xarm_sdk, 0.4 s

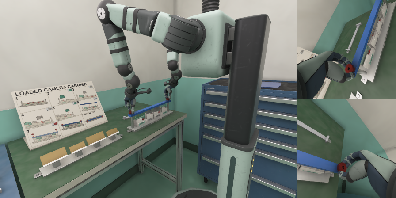R 398 -199 117, -1 0 -100, 88 -47 -1, 22, tips 12 22 104, 20 58 105, 5 56 105, -8 36 47. L 401 159 115, -1 2 -100, -90 44 2, 22, tips 12 -23 104, 20 -57 105, 5 -58 105, -9 -37 47. Base. Camera -203 680 391, 65 -72 -25, -75 -66 -4
right.set_servo_cartesian([398.3, -198.6, 116.9, -179.4, 0.1, 61.8])
right.set_gripper_position(235)
right.move_thumb(12.5, 21.9, 104.2)
right.move_index(19.6, 58.0, 105.1)
right.move_middle(4.7, 55.6, 104.6)
right.move_ring(-8.3, 35.9, 46.8)
left.set_servo_cartesian([401.2, 159.0, 115.4, 178.9, 0.8, -116.4])
left.set_gripper_position(237)
left.move_thumb(12.0, -22.6, 104.4)
left.move_index(20.3, -57.0, 105.4)
left.move_middle(4.5, -58.2, 105.1)
left.move_ring(-8.8, -36.5, 46.7)
base.move(0.0, 0.0, 0.0)

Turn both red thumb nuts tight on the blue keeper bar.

right.set_servo_cartesian([398.3, -193.9, 117.5, -179.9, 0.5, 18.2])
right.set_gripper_position(76)
right.move_thumb(17.9, 37.4, 100.0)
right.move_index(19.1, 50.2, 103.7)
right.move_middle(4.7, 48.4, 102.0)
left.set_servo_cartesian([399.5, 159.4, 115.7, 179.5, -0.6, -159.8])
left.set_gripper_position(79)
left.move_thumb(12.5, -35.6, 100.4)
left.move_index(19.1, -47.8, 103.2)
left.move_middle(5.5, -48.3, 102.2)
left.move_ring(-8.8, -36.6, 46.8)
